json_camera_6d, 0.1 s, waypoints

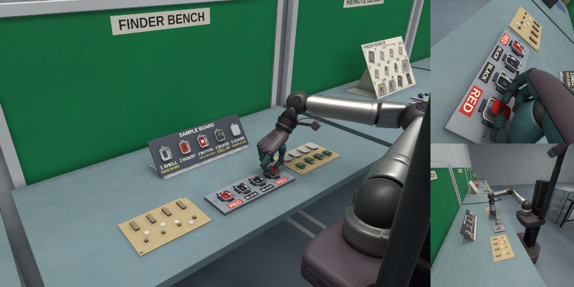R 189 89 1123, 1 89 46, -81 28 -52, 9, tips 18 30 107, 18 63 108, 6 44 66, -10 42 58, -22 41 53. Base. Camera 625, -1 -89 -46
{"arm": {"position": [0.189, 0.089, 1.123], "rotation": [0.592, 0.363, -0.720, -0.806, 0.279, -0.522], "gripper": 0.009, "thumb": [0.018, 0.030, 0.107], "index": [0.018, 0.063, 0.108], "middle": [0.006, 0.044, 0.066], "ring": [-0.010, 0.042, 0.058], "little": [-0.022, 0.041, 0.053]}, "base": [0.000, 0.000, 0.000]}

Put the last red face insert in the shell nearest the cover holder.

{"arm": {"position": [0.189, 0.099, 1.130], "rotation": [0.581, 0.368, -0.726, -0.814, 0.269, -0.514], "gripper": 0.007, "thumb": [0.018, 0.030, 0.107], "index": [0.018, 0.062, 0.108], "middle": [0.006, 0.044, 0.066], "ring": [-0.010, 0.042, 0.058], "little": [-0.021, 0.040, 0.054]}, "base": [0.000, 0.000, 0.001]}
